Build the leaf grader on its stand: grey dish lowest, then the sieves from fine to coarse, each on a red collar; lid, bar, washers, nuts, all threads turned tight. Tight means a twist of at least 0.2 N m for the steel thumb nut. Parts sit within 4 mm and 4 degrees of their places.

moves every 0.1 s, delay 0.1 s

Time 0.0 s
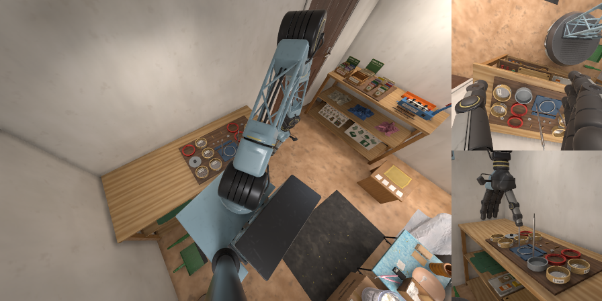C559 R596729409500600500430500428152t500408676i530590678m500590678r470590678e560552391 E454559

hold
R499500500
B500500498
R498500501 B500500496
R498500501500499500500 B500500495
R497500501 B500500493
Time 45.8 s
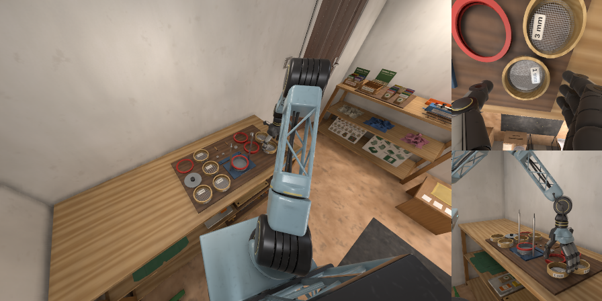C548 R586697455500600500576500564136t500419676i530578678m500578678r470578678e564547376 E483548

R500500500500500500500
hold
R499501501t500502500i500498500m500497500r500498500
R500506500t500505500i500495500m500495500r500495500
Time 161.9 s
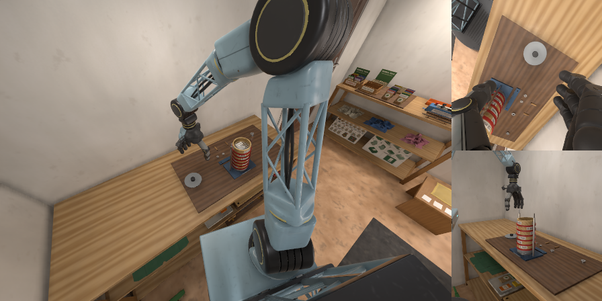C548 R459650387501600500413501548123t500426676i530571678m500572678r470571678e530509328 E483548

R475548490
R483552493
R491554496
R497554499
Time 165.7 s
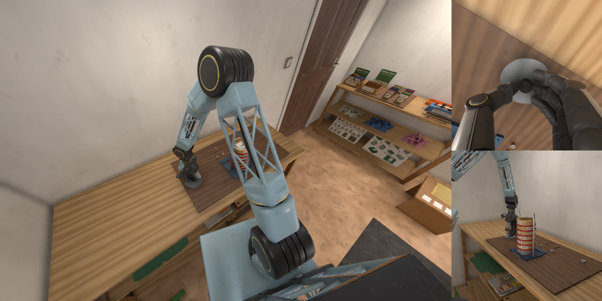C548 R449705383500600500412500548025t500473676i530520678m500521678r470520678e502536359 E483548

Rt500501498i500498499m500495498r500498499
Rt500503497i500497498m500492497r500497498
Rt500506498m500493498r500497499
Rt500507498i500497499m500493498r500497499
R500494500
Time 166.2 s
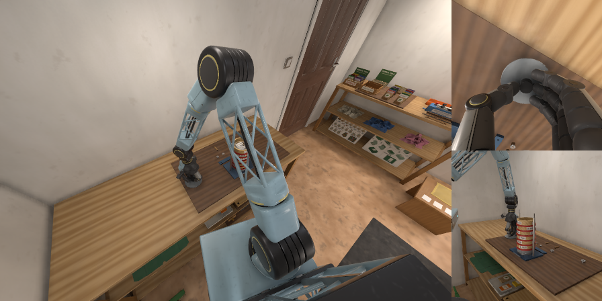C548 R449705383500600500412500548024t500474675i530517677m500521678r470517677e502536359 E483548

R500485500
R500472500i500499500m500492498r500499500
R500460500i500499500
R500451500m500491498r500499500
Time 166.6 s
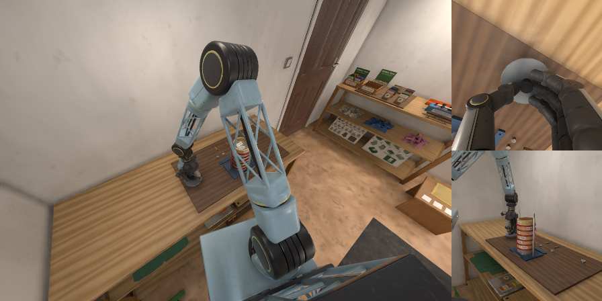C548 R449700383500600500412500548023t500475675i530515676m500522678r470515676e505532356 E483548

R500446500t500506498r500499500
R501444500i500499500
R502444501r500499500e526477474
R507445503
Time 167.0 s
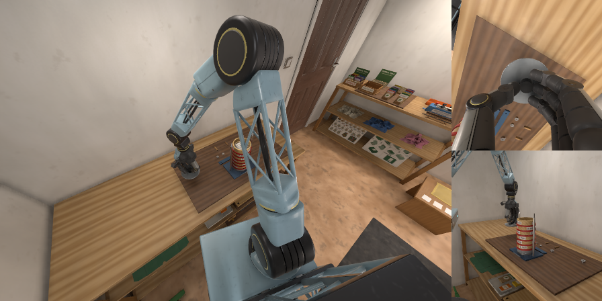C548 R449676383500600500412500548023t500475675i530514676m500522679r470514676e516520345 E483548

R513446505
R520449508
R527453511
R535460514
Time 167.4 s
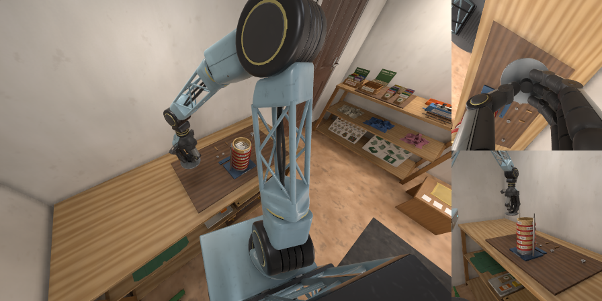C548 R454653385500600501412500548023t500475675i530513676m500522679r470514676e527511332 E483548

R541466517
R546473518
R548479519
R550483519
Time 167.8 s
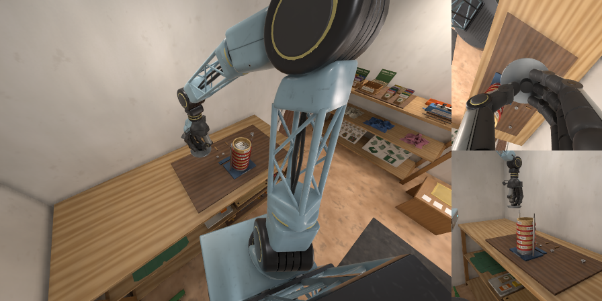C548 R471638392500600500412500548023t500475675i530513676m500522679r470514676e536505320 E483548

R550484520
R550484520m500490497
R550484519
R551487519500500500500
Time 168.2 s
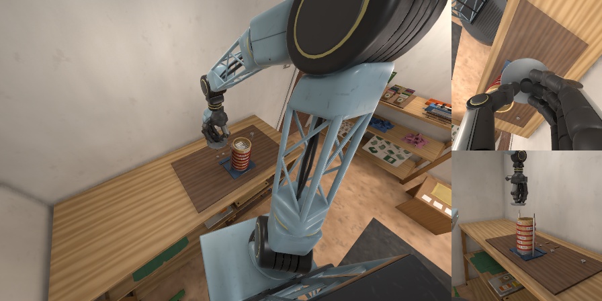C548 R493630401500600500412500548023t500475675i530513676m500522679r470514676e541503313 E483548

R551491519
R550501520
R547513519e516505515
R537528515
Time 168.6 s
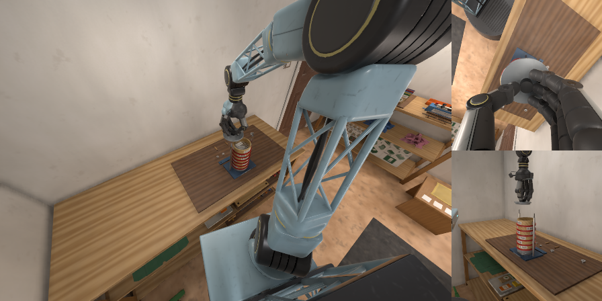C548 R514627409499600500412499548023t500475675i530513676m500521679r470514676e546503313 E483548

R524539509
R511536504
R502525501
R500513499
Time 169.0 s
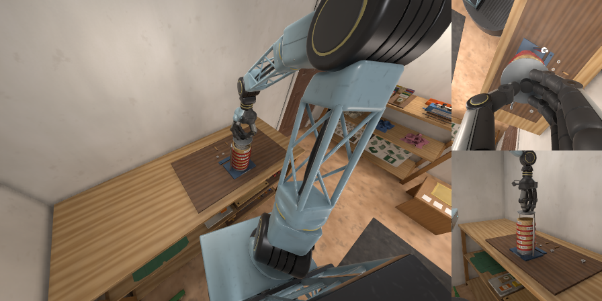C548 R526641414499600499412500548023t500475675i530513676m500521679r470514676e552506322 E483548

hold
hold
hold
R500505500501500502500
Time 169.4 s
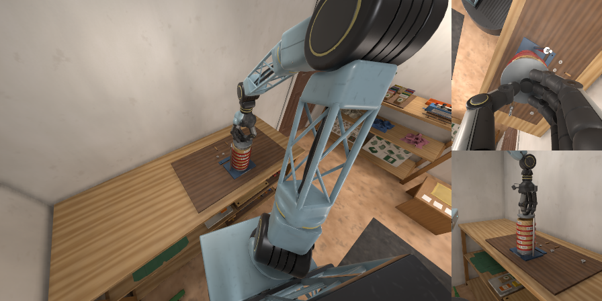C548 R526645414500600500412500548023t500475675i530513676m500521679r470514676e552507324 E483548

R500509501502500503500
R501510501501500503500
R500509500
R500507500
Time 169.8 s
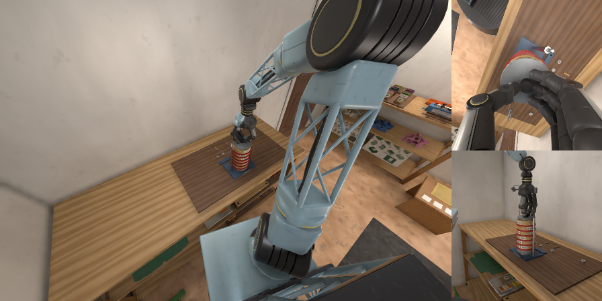C548 R526647414497600502412497548023t500475675i530513676m500521679r470514676e553508325 E483548

R500504499
hold
hold
hold
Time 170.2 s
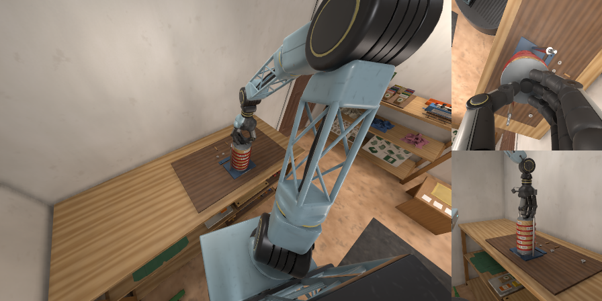C548 R526650414496600501412496548023t500475675i530513676m500521679r470514676e553508327 E483548

Rt500503499m500495498
R500499500t500499500m500499500
Ri500501500m500501500r500501500
Rt500499500
Rt500499500i500502500m500501500r500502500
Rt500499500i500502500m500501500r500502500
Rt500495500i500506500m500505499r500506500
R499499500t500492500i500513501m500508499r500513501
R496493501i500514501r500513501
R489486502500501500500t500496501m500504500r500510502
